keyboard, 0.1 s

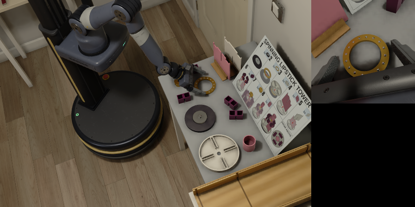R -27 1607 1124, 76 65 -5, -7 0 -100, 110. Base. Camera 1636, -13 83 53, 99 15 0

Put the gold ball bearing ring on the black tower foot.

> d1 f2
